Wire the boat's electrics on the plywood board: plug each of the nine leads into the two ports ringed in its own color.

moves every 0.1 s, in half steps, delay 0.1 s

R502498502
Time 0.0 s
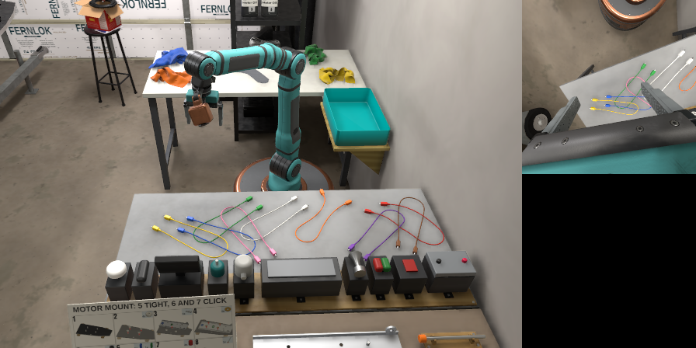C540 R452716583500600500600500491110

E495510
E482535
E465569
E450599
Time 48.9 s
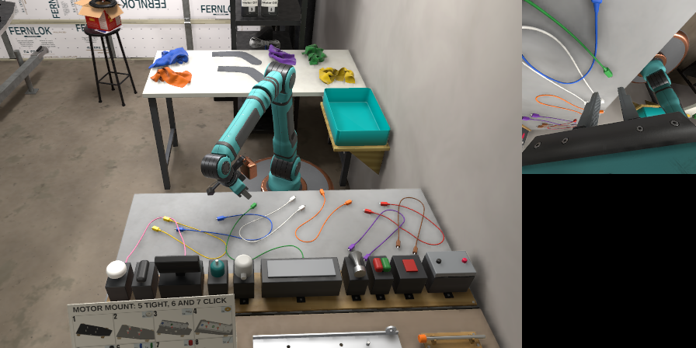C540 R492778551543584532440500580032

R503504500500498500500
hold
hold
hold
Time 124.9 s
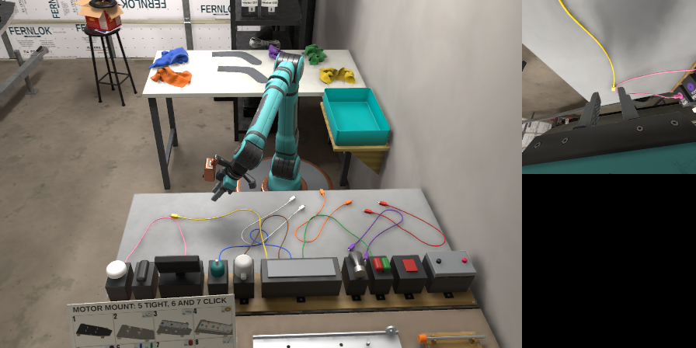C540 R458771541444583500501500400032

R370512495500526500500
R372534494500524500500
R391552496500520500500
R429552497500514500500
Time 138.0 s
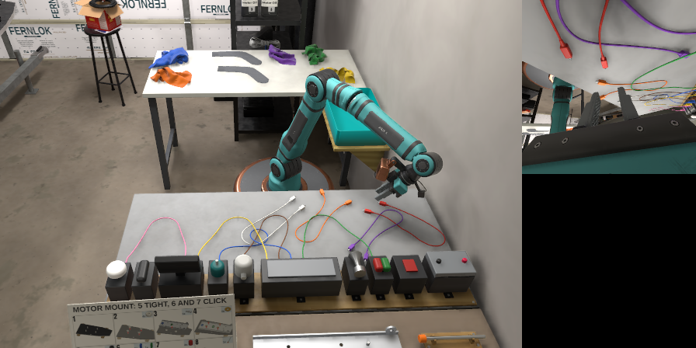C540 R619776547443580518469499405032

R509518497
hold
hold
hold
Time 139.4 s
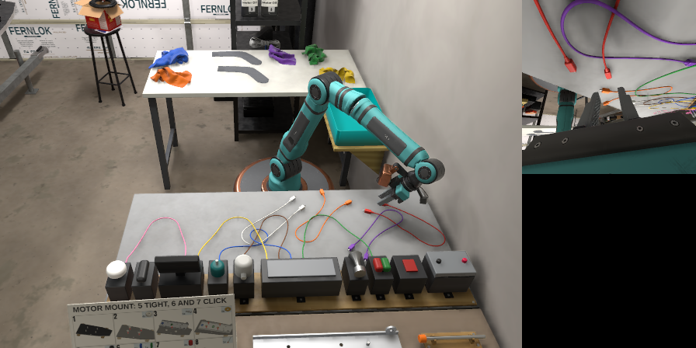C540 R621780546444580520467500406032

R472496512
R467498514
R467502514
R476522509
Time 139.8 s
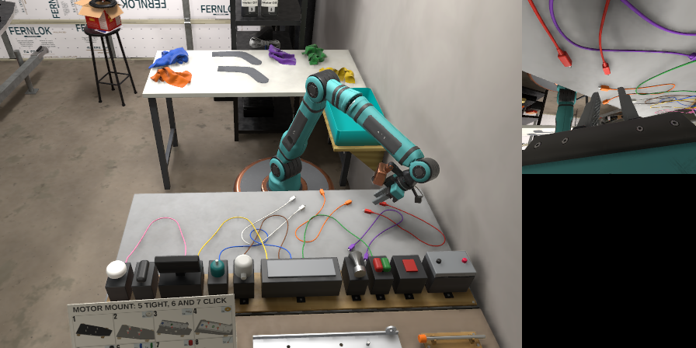C540 R616780548444580520466500406032

R485546505
R494570502
R497580503
R499564503
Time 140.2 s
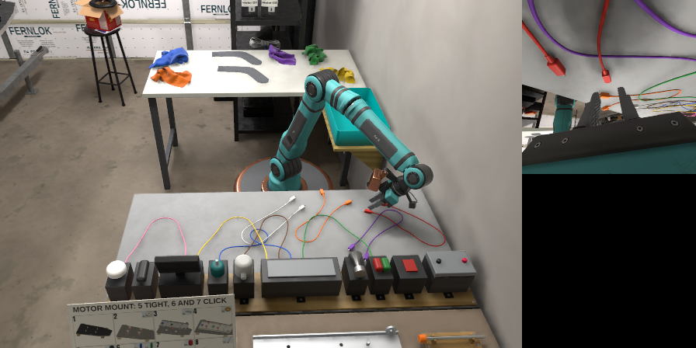C540 R614790549444580520466500406032

R499540503
R499516503
hold
hold
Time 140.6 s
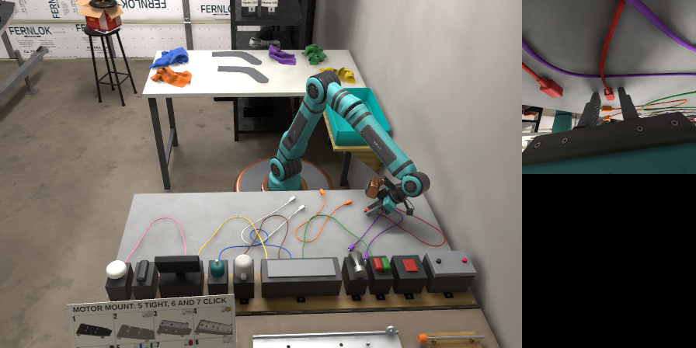C540 R614797549444580520466500406032

R499496503500500500468
hold
hold
hold
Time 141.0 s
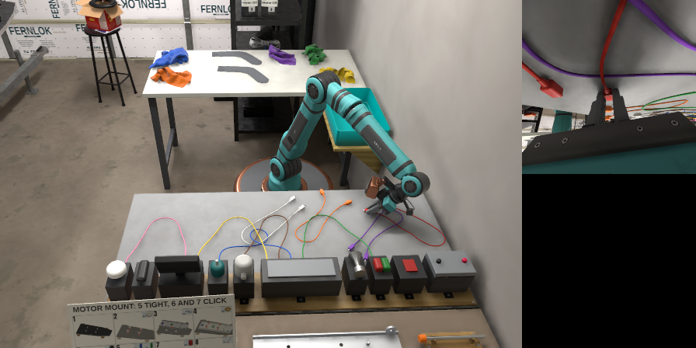C540 R614797549444580520466500406013

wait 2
R498486501
R498472501
R498438501498498501500
R499408496498494501500
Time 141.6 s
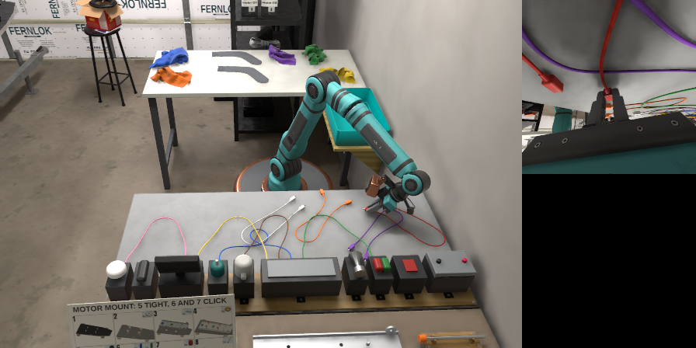C540 R614793549444580520466500406013

R499384490494486502500
R499376479492476503500
R499372471489464504500
R500370463486458504500
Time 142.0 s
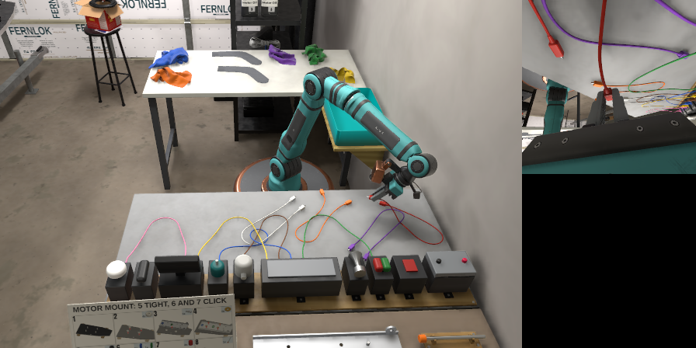C540 R614771545441580509480496402013

R500370459484454503500
R500370458484452502500
R502370458484450501500
R503370458484450500500
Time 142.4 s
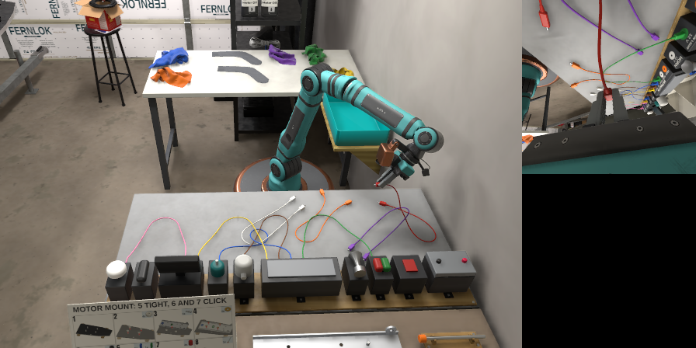C540 R615747537441579483510487401013

R504370460482450498500
R505370462482450497500
R506370470483450495500
R505370479483452494500
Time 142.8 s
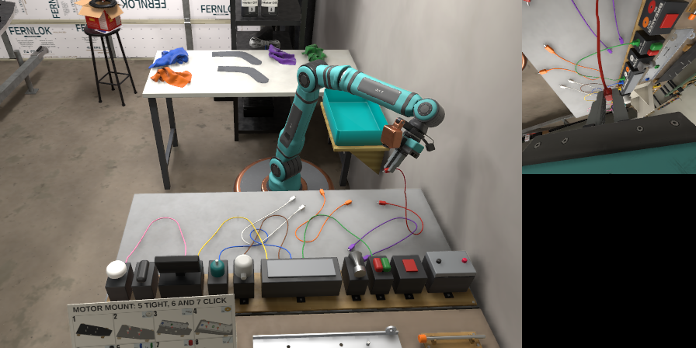C540 R616723530452577458540477411013

R506370487484452493500
R507370492486452492500
R508368495487450491500
R508370496487450490500
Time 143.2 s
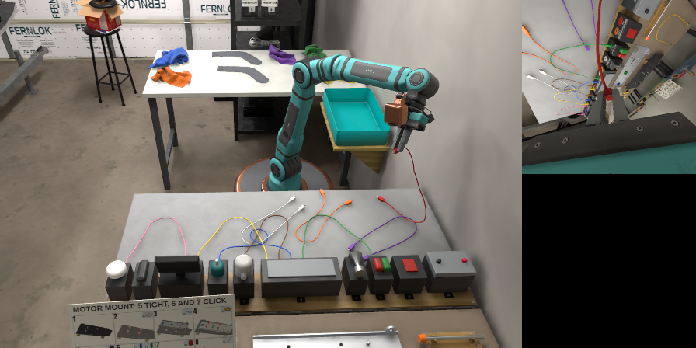C540 R617702528469575442561469427013

R507372498487452488500
R507378499488456487500
R507392499491460489500
R507406500492464491500
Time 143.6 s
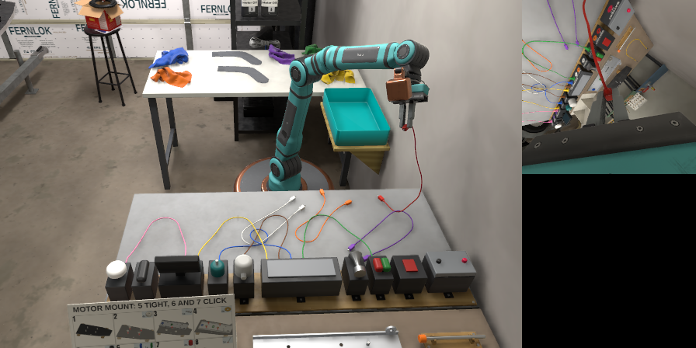C540 R619677527496572430578459453013

R505422501493470492500
R504434503494476492500
R502444504497480493500
R501450502498482494500
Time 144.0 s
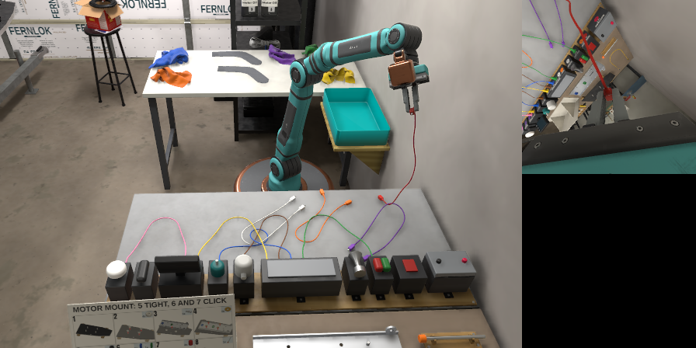C540 R621664527512569429583454468013

R501450504498482494500
R501450504498482494500
R501448504498482494500
R503442503498482494500
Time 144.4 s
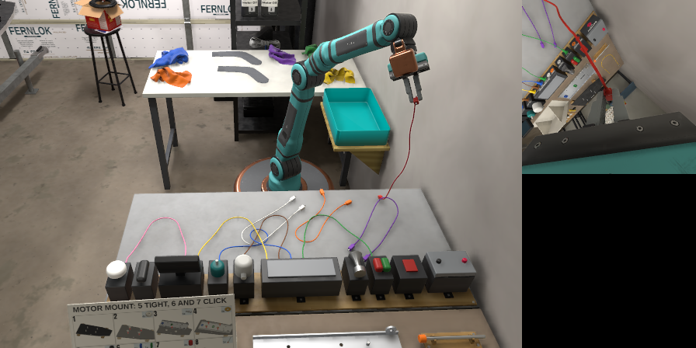C540 R621655527522568430584451479013

R503426503498480492500
R503412503498476490500
R503424504499480492500
R500450502497488496500
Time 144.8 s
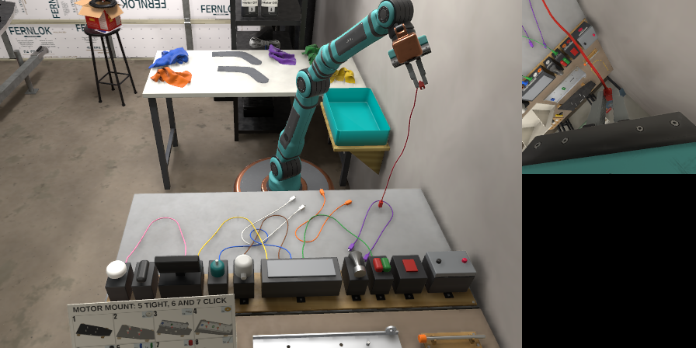C540 R622642527534566433584447490013

R500476504
R497488506
hold
hold
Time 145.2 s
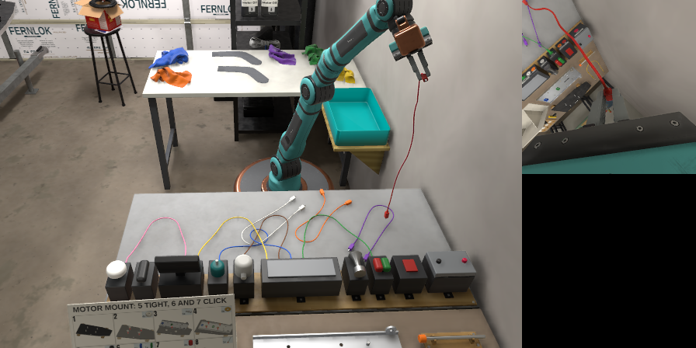C540 R622638527536565433584446493013

hold
hold
hold
hold
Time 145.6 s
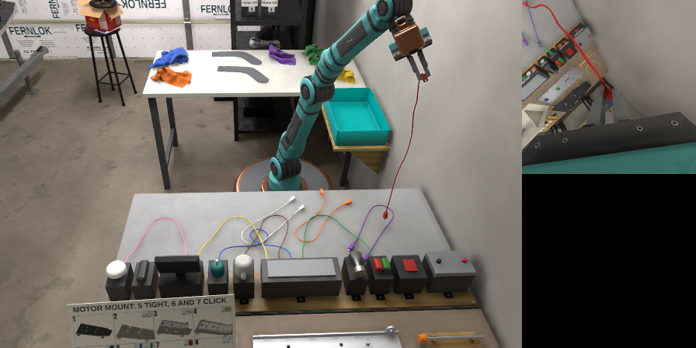C540 R622638527536565433584446493013

hold
hold
hold
hold
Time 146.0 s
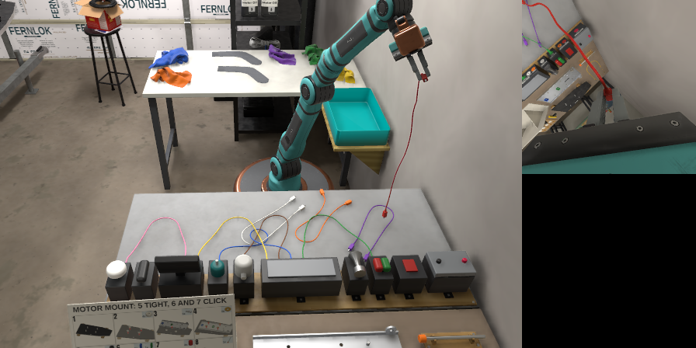C540 R622638527536565433584446493013

hold
hold
hold
hold
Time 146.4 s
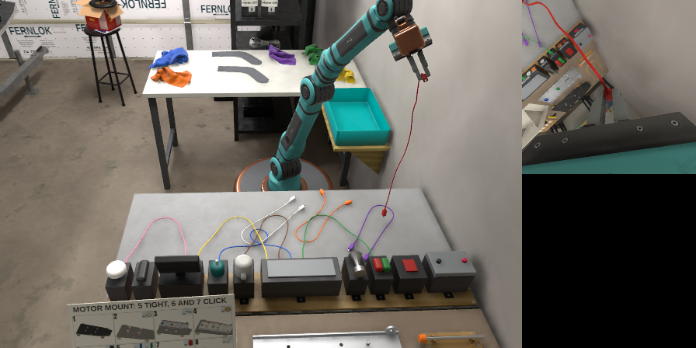C540 R622638527536565433584446493013

hold
hold
hold
R500502500
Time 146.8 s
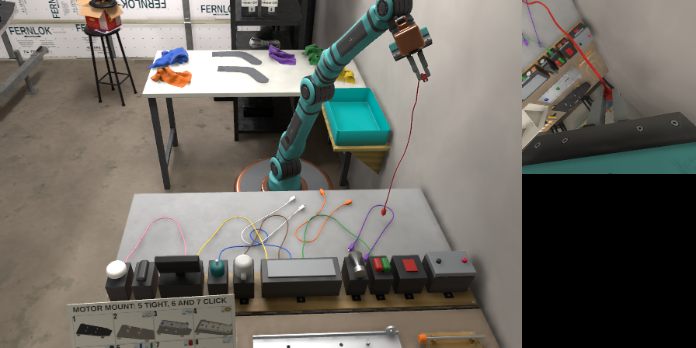C540 R622638527536565433584446493013

R506510495500498500500
R515530489500498504500
R527552486503498508500
R538574493503498510500
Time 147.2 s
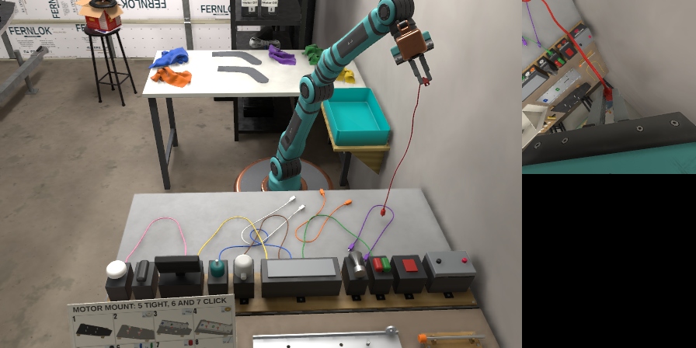C540 R625642525536566434585447493013

R545586508501496512500
R547580534501496512500
R550570558501496514500
R553556579503496514500
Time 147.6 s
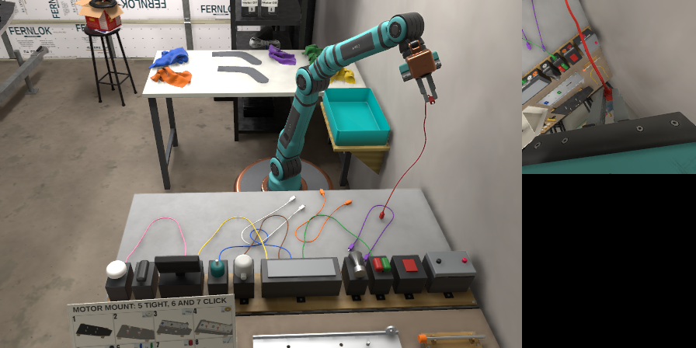C540 R635659529531570436589455495013

R555552589503496514500
R556566577503496514500
R557590551503496512500
R554614510503496514500
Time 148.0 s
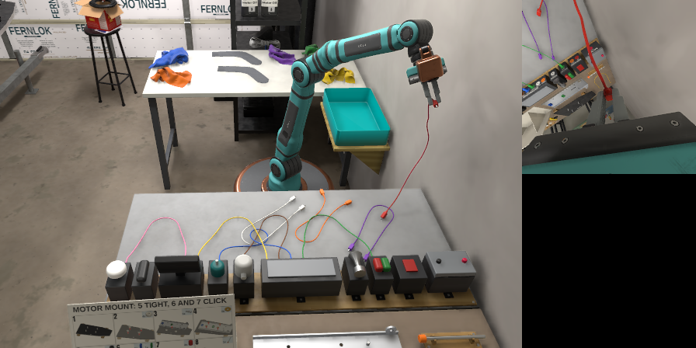C540 R646672542526573437593464496013

R549626474503496514500
R544630450502498514500
R538632441502498512500
R532630437500496512500
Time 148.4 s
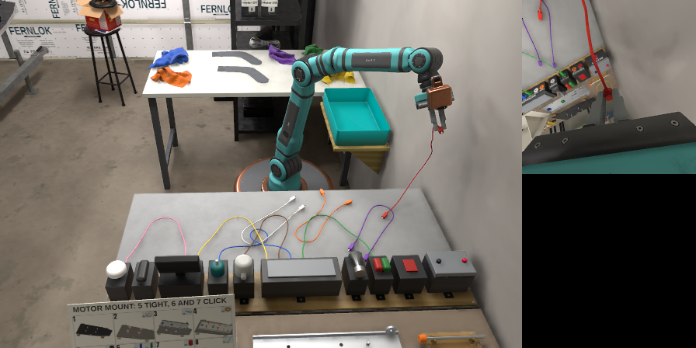C540 R655697535520576439596472497013

R528630435500496514500
R523630434500496514500
R521632432502498514500
R514630430502498512500
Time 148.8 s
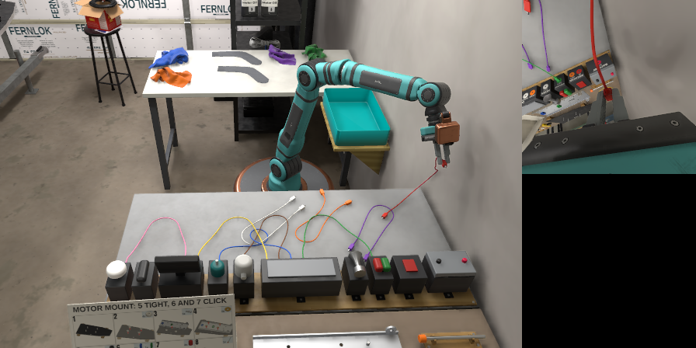C540 R660723522515578440598481500013

R510630428500498514500
R504630428500496514500
R502630428500496514500
R499628424500496514500
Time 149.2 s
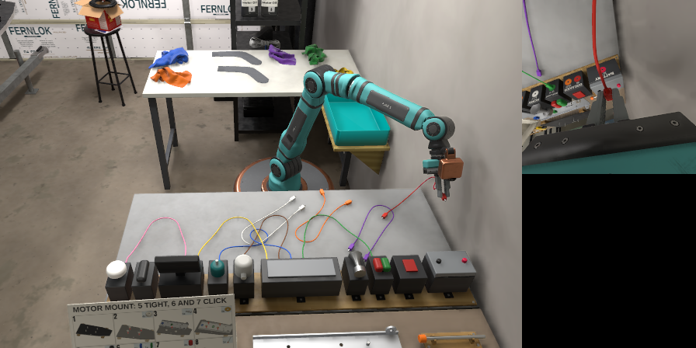C540 R662745509510580440599489501013

R495630422500498512500
R492628420500498512500
R492626422500498510500
R494610434500498508500
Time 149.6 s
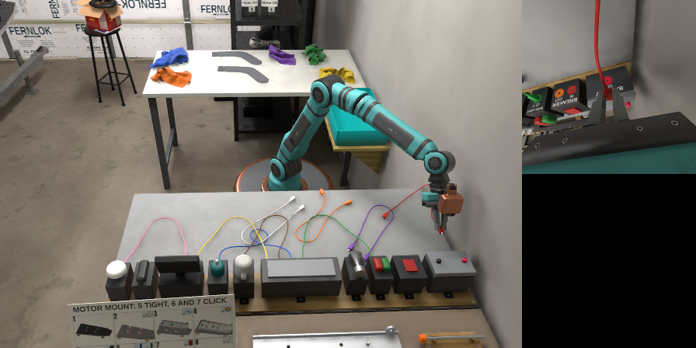C540 R661770494504581441600497503013

R496590450
R497556472500500502500
R498530488
hold
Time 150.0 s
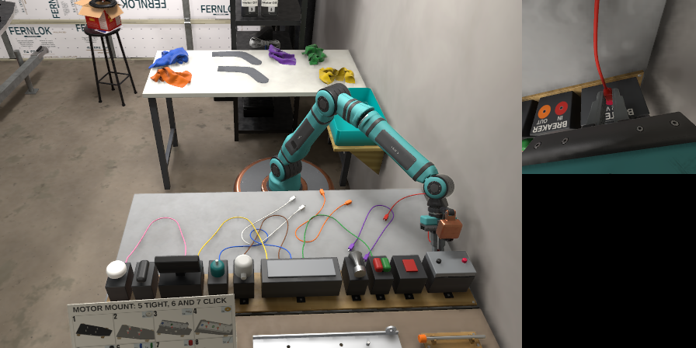C540 R661786485502581441600500504013

hold
hold
R498498498
R496500494
R496500490
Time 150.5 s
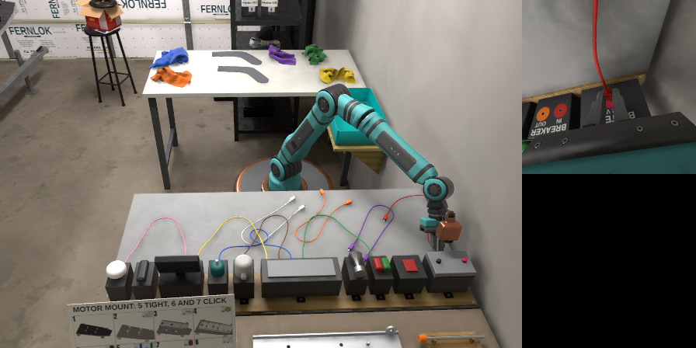C540 R660787484502581441600500504013

R496498488
R499494484
R499494482
R499494482
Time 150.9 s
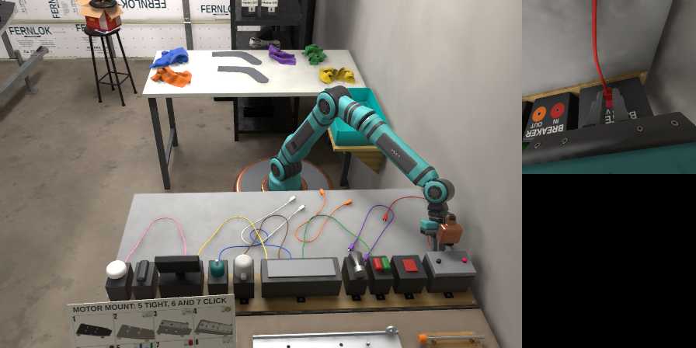C540 R660787482502581441600500503013

R499498480
R498498486
R498498488
R500498492
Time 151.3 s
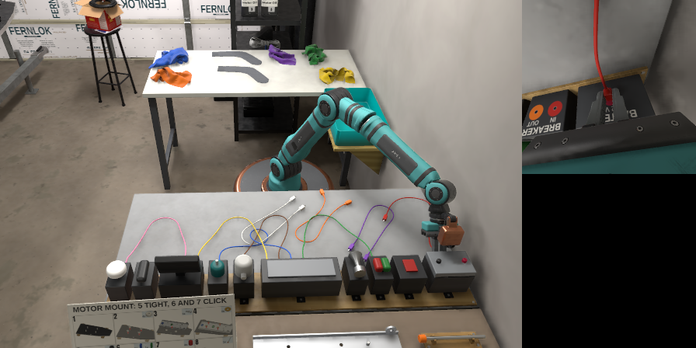C540 R660787480502582442600501504013

R500498496
R500498500
R500498504
R498498504
R498498504
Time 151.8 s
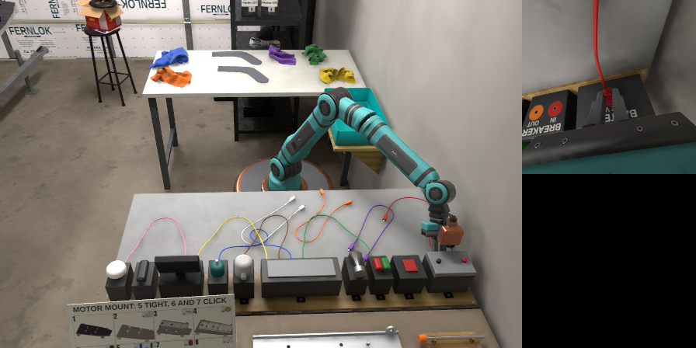C540 R660787480502581441600500503013

hold
hold
R498498504500500500519
hold
hold
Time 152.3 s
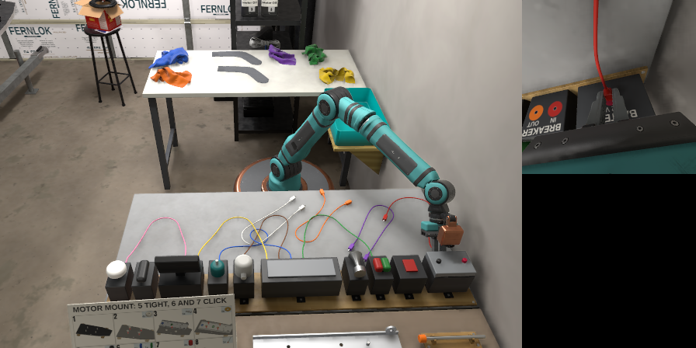C540 R660787480502580441600500504027

hold
R498488502
R498476502
R495454518500502500500
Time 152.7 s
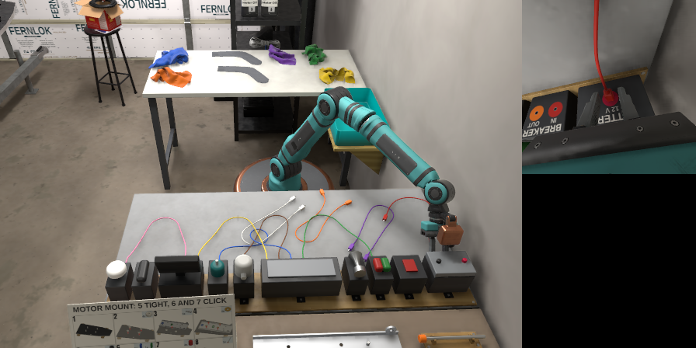C540 R660787481502581441600500504032

R492432544500504500500
R483422585500512500500
R473428629500524500500
R463450666502534500500
